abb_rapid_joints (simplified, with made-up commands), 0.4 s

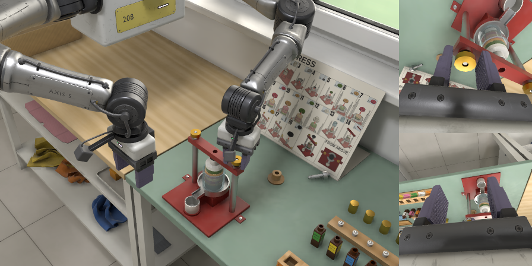R joints 111 61 -124 112 94 -72 -43, 471 -341 326, 0 0 -100, -100 0 0, 60. L joints 80 7 -102 82 81 -75 8, 505 -51 207, 1 0 -100, -94 -34 -1, 36. Torso joints 454. Base. Camera 1067 -728 994, -56 54 -63, 68 73 2
T_ROB_R: MoveAbsJ [110.5,60.7,-123.6,111.8,93.7,-72.2,-42.6], v10, fine, tool0;
T_ROB_R: g_MoveTo 60.4;
T_ROB_L: MoveAbsJ [79.6,6.9,-102.5,82.4,80.9,-75.3,7.9], v10, fine, tool0;
T_ROB_L: g_MoveTo 36.5;
Set_torso [453.9];
Set_base [0.0,0.0,0.0];

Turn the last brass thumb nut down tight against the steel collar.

T_ROB_L: MoveAbsJ [77.7,7.3,-99.9,82.3,79.2,-77.2,55.7], v30, fine, tool0;
Set_base [-0.1,0.0,0.0];
